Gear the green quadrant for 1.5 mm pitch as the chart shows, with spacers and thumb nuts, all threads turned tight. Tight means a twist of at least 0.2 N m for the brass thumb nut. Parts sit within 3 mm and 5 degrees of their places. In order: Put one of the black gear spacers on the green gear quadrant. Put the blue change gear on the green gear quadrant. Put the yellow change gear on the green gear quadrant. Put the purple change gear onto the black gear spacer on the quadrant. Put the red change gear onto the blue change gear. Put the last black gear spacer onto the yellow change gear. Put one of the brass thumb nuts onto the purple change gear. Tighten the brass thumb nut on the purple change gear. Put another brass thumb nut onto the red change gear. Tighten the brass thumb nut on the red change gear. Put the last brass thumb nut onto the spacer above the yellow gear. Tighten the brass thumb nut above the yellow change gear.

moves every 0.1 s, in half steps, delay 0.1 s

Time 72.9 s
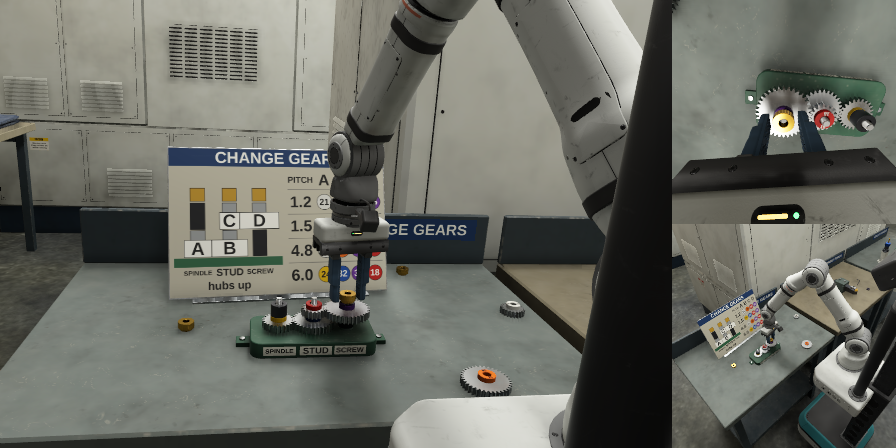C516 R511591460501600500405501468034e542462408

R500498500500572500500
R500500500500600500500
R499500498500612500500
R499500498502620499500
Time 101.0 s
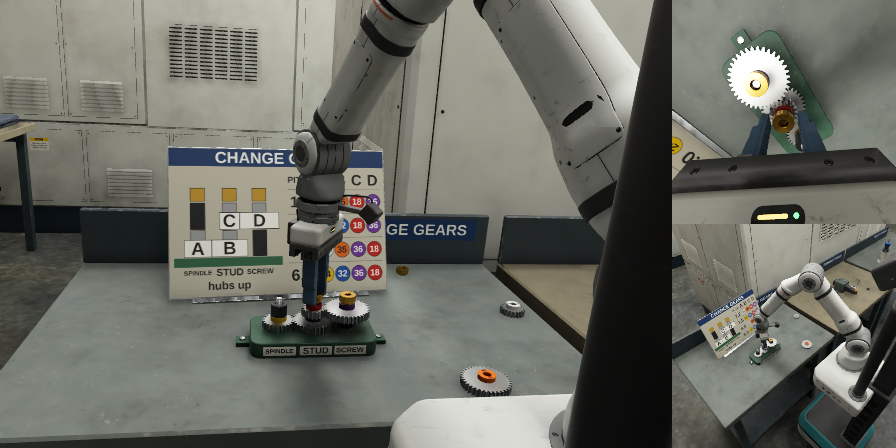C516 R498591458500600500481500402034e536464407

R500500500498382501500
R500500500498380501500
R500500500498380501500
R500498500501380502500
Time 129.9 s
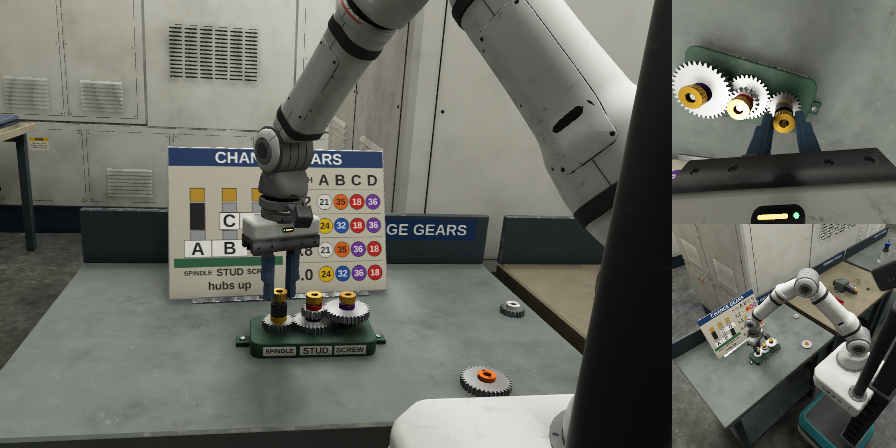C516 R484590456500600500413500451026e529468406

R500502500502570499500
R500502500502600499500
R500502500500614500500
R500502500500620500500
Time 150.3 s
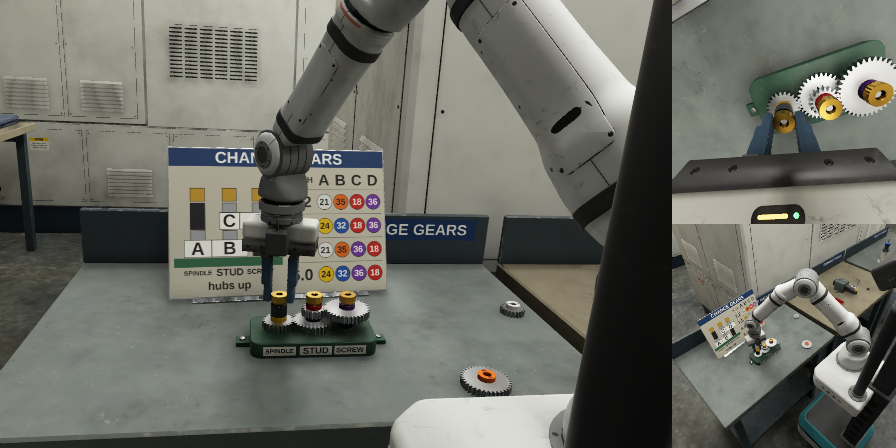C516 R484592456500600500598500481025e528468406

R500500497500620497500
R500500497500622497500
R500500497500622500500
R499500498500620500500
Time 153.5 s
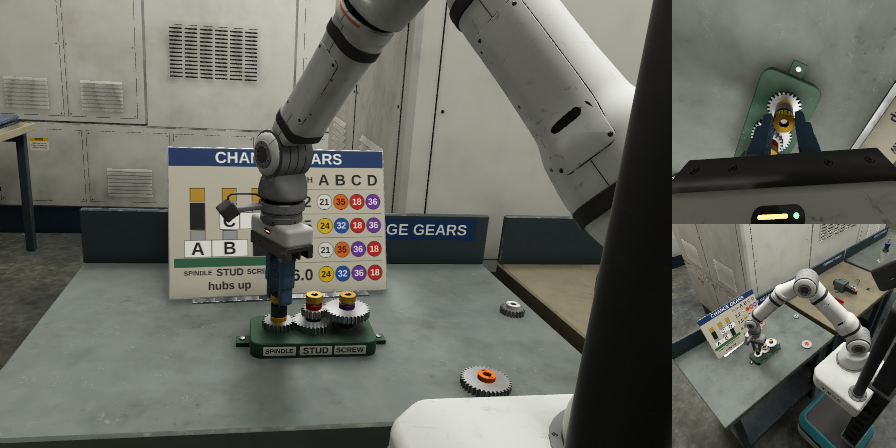C516 R484592456500600500445500583026e528468406

R502500499502608499500
R502500499502618499500
R502500499500620500500
R502500499500620500500
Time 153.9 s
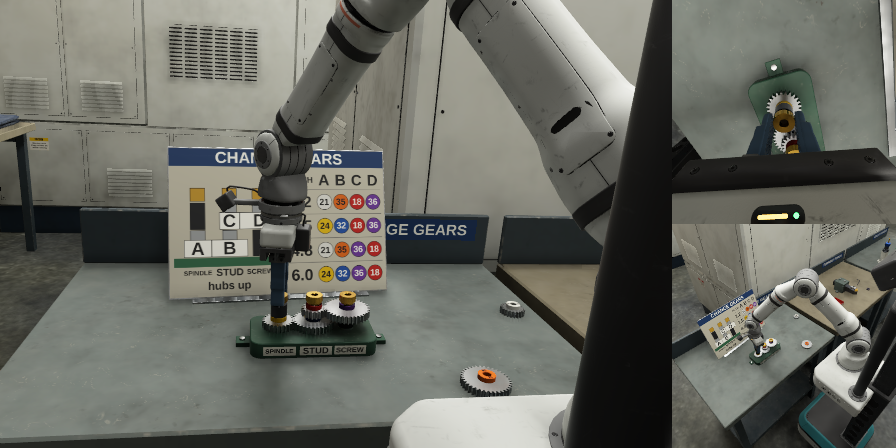C516 R484592456500600500515500599025e528468406

R502500499499622498500
R502500499499622498500
R502500499499620498500
R502500499502620499500
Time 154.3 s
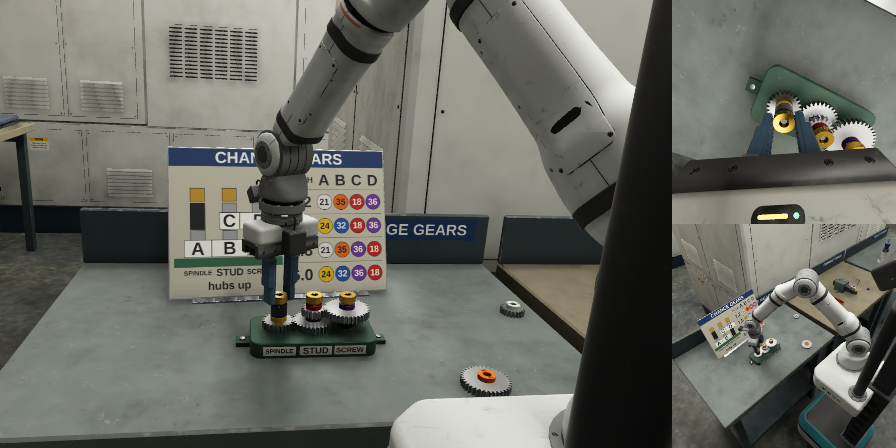C516 R484592456500600500584500555025e528468406

R500500497500620497500
R500500497500620497500
R500500497499620498500
R500500497499620498500
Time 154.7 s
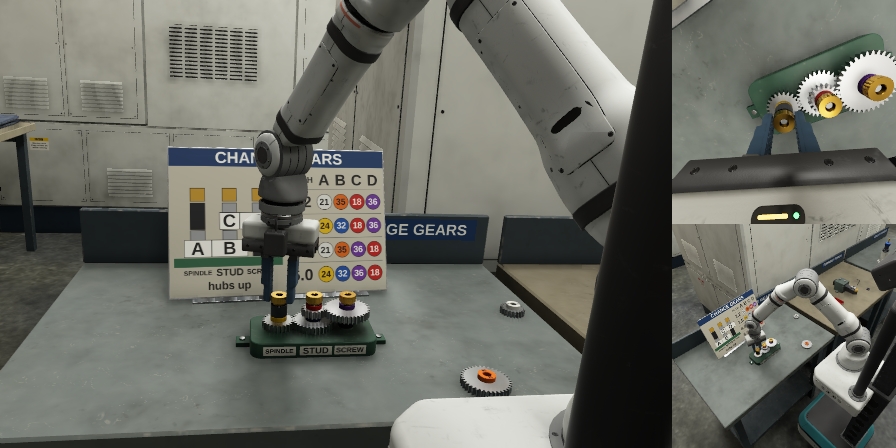C516 R484592456500600500597500475025e528468406

R500500497499620498500
R500500497499620498500
R500500497499620498500
R499500498499620498500
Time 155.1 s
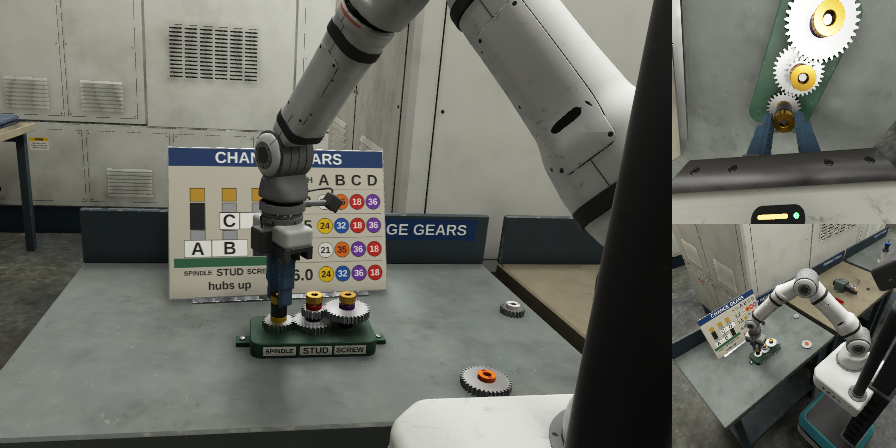C516 R484592456500600500547500412025e528468406

R499500498499618498500
R502500499502604499500
R502500499502582499500
R502500499499548498500
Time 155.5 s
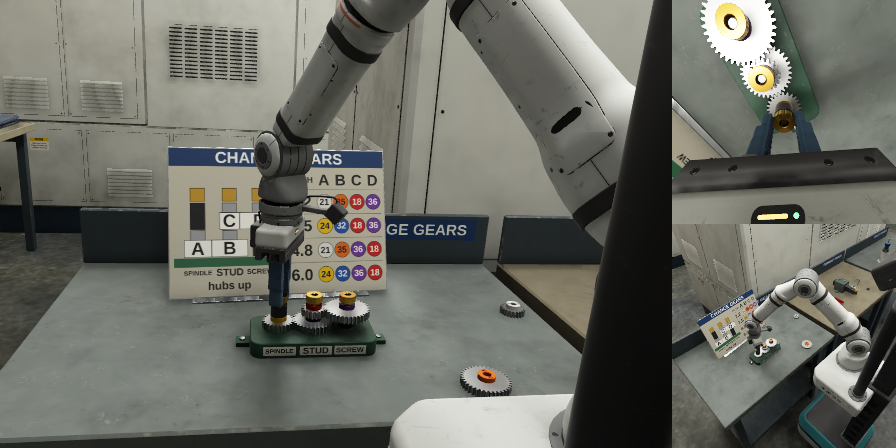C516 R484592456500600501474501403026e528468406

R499500498
hold
hold
R499500498501476502510
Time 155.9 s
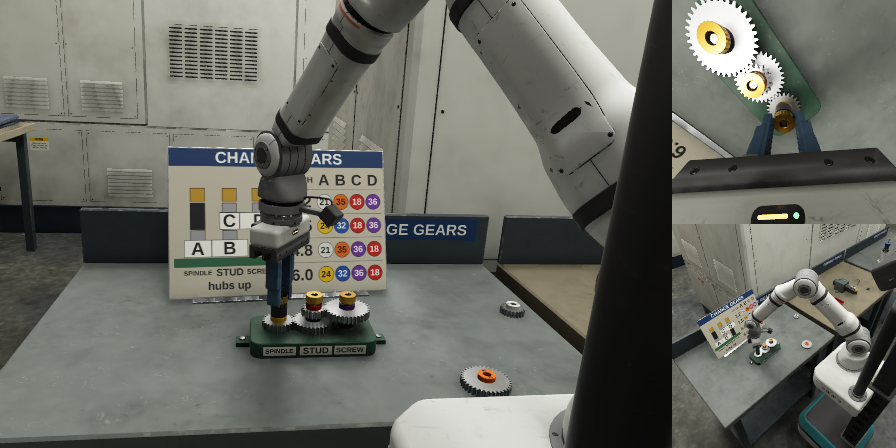C516 R484592456501600500461500408026e528468406

R499500498500448503508
R499500498498414501500
R500498500498392501500
R500498500500382500500
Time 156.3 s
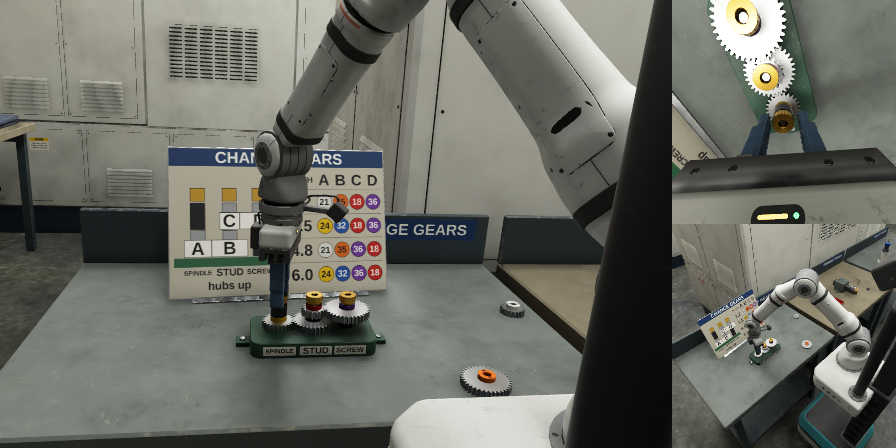C516 R484592455500600500501500400034e528468406

R500498500500380500500
R500500500500380500500
R500500500498384501500
R500500500498400501500
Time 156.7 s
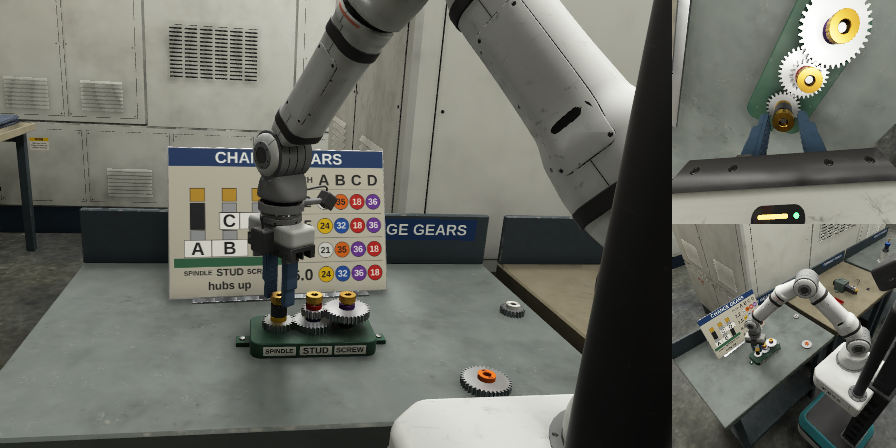C516 R484592456500600500581500441034e528468406

R500500500498428501466
R500500500500482500500
R500500500500536500500
R500500500502580499500
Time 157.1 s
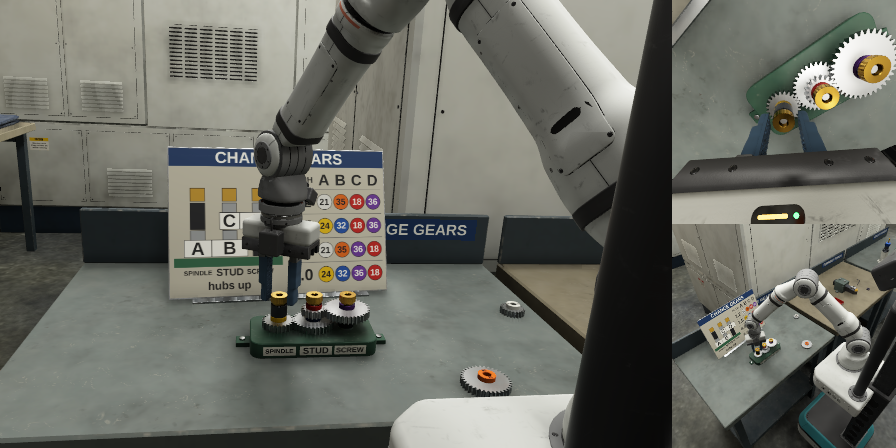C516 R484592456500600500593500463034e528468407

R500500500502602499500
R500500500500596500500
R502498499500576500500
R502498499500544500500
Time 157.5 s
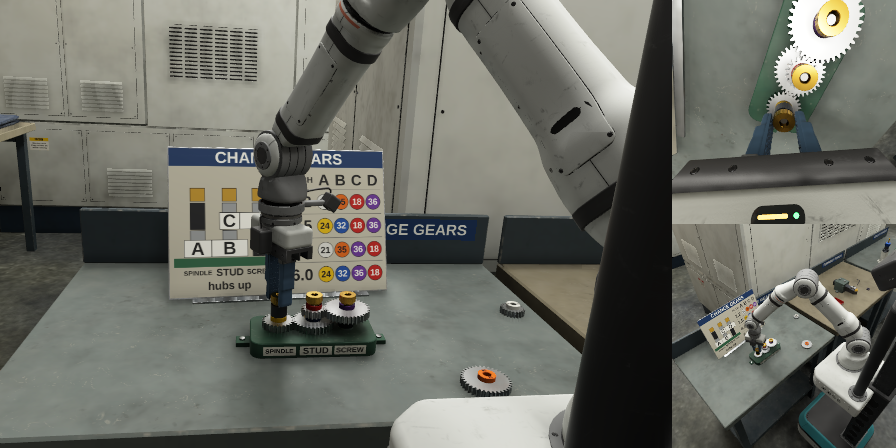C516 R484592456500600500553500415027e528468406

hold
R502498499500504500500
hold
hold
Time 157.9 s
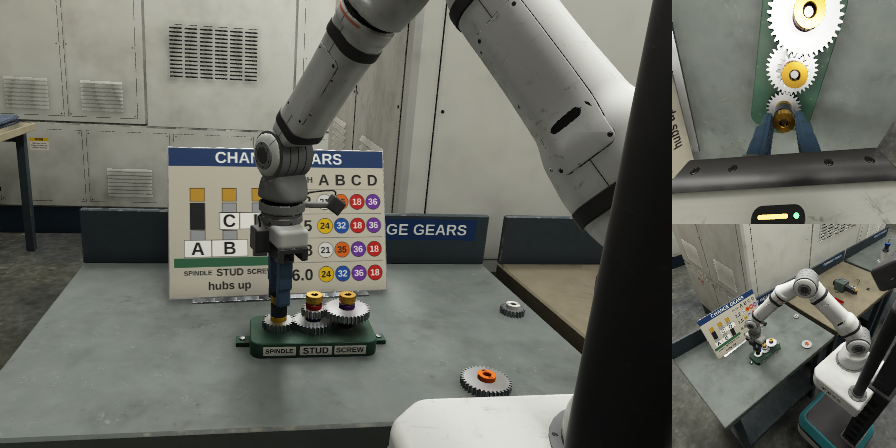C516 R484592456500600500541500409026e528468406

R502498499500522500500
R502498499499546498500
R502500499499560498500
R499500498500558500500
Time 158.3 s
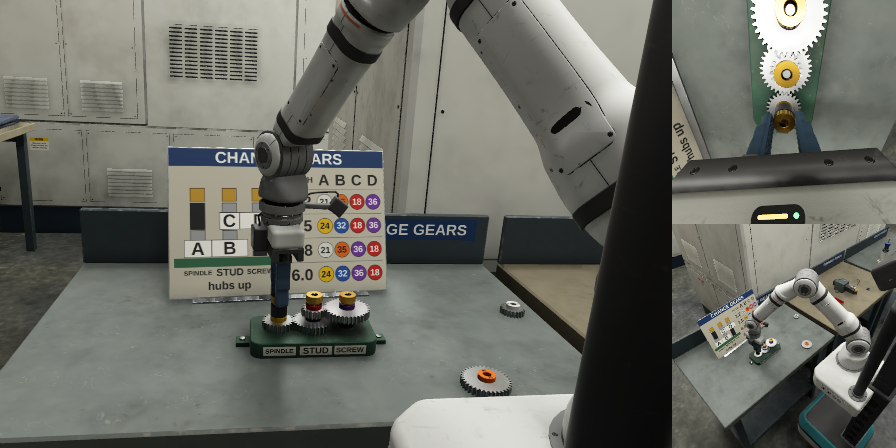C516 R484592456500600500523500403026e528468406

R499500498500538500500
R502500499500516500500
R502500499
hold
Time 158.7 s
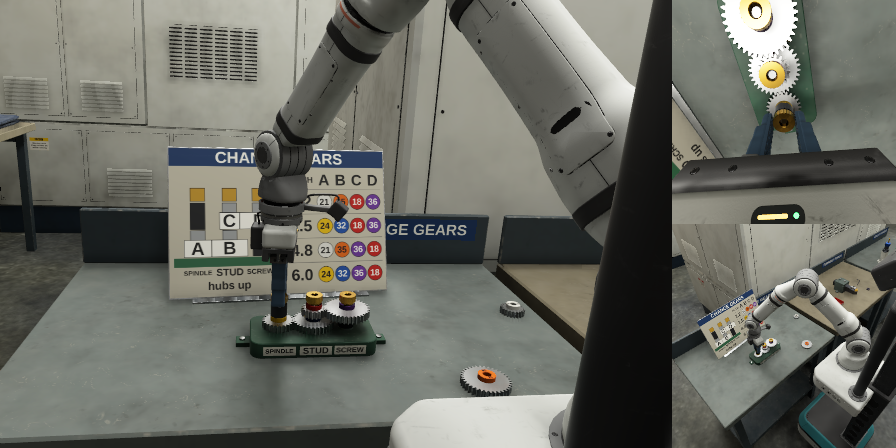C516 R484592456500600500501500400026e528468406

hold
R502500499499500498518
hold
hold
R502498499500500500500
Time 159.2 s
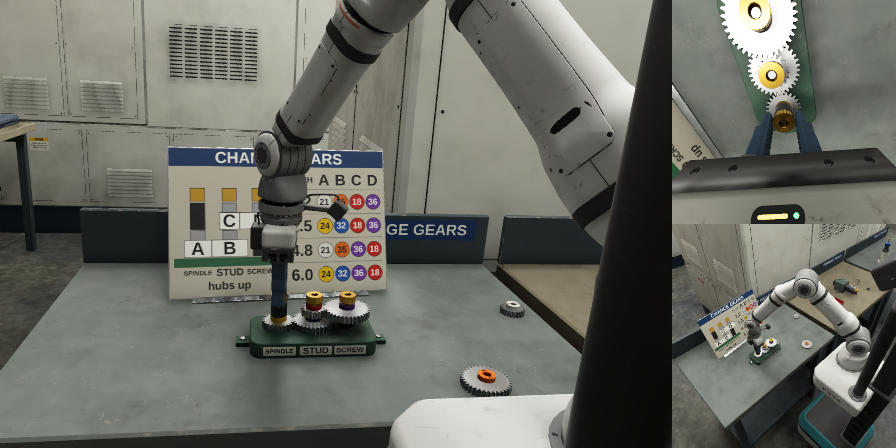C516 R484592456500600500501500400032e528468407

R500498500
hold
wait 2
R500484500
R500464497500500500504
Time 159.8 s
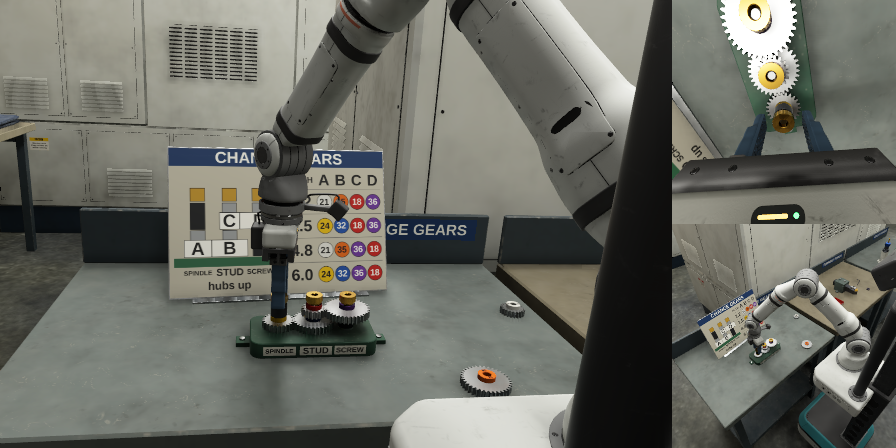C516 R484591456500600500501500400044e529468406

R505440489
R514426475500500500511
R524428455
R533436437500500500510
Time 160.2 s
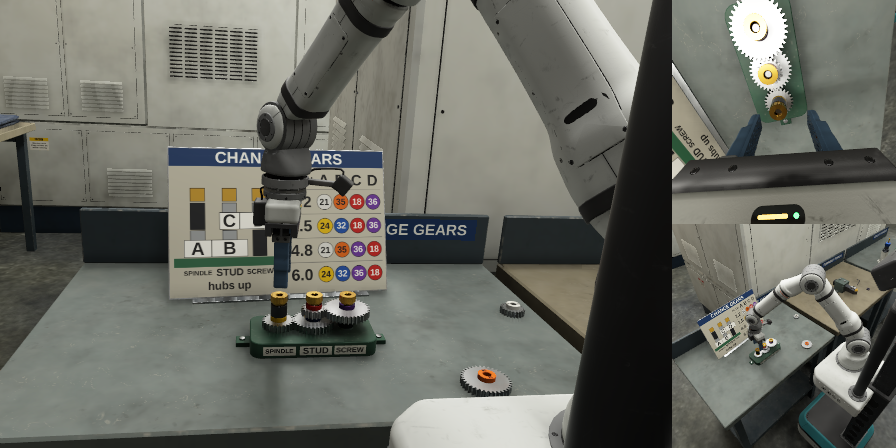C516 R486580452500600500501500400057e533462401

R536446430
R535452433500500500504
R528464447
R520476463
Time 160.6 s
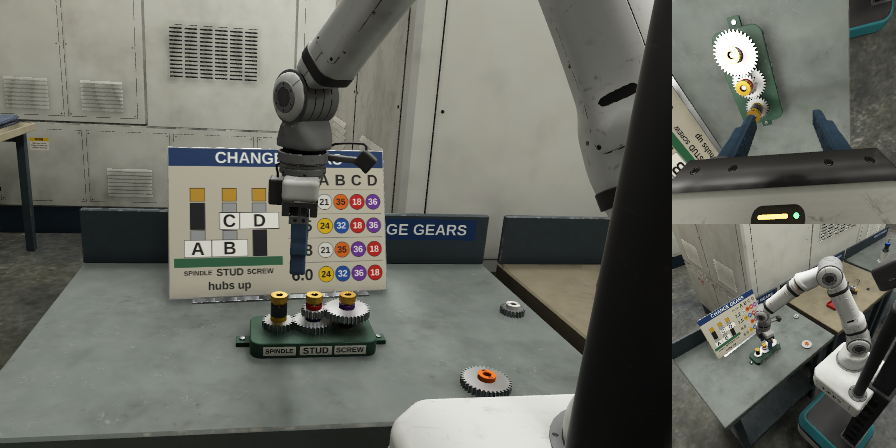C516 R492569439499600501501501400070e542452389

R510488483
hold
hold
hold
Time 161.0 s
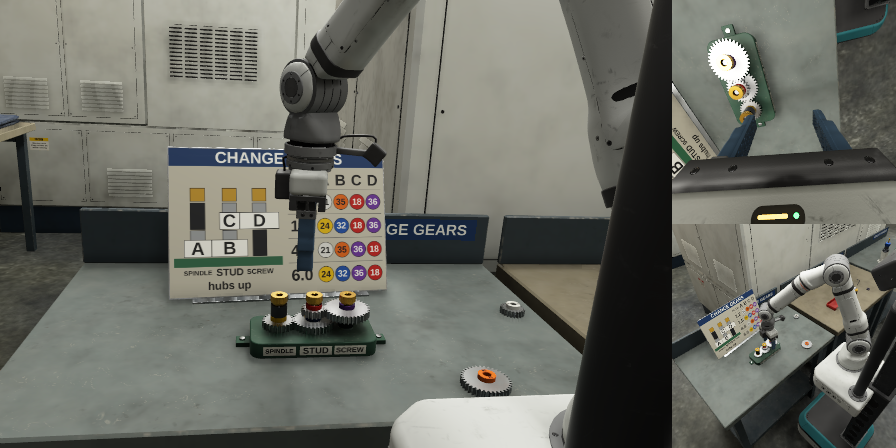C516 R494567436500600500501500400070e545449385

hold
hold
hold
hold
